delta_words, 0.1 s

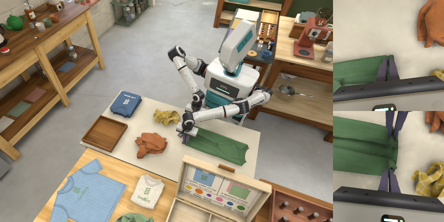R 180 1200 873, -8 98 -18, -91 0 42, 4. L 129 1200 747, 2 100 5, -91 0 42, 7. Base. Camera 2018, 0 76 64, 100 0 0

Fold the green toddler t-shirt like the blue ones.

R right 0 tipaway 0 open 1 L tipaway 0 close 4 B500500500
